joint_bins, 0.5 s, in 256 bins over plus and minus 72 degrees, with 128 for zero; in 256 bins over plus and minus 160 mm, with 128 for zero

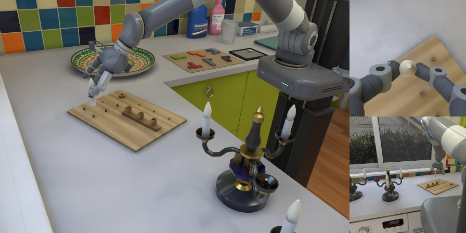R joints -15 50 -43 88 63 33 30, 819 -175 127, 57 -12 -81, -21 -98 0, 16, tips 0 -21 175, 30 98 174, 0 18 177, -30 100 175. Torso joints 835. Camera 1015 836 609, -40 -76 -50, -90 44 5

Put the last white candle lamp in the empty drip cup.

112 113 125 143 123 127 125 1 128 128 128 128 128 128 128 128 128 128 128 128 129
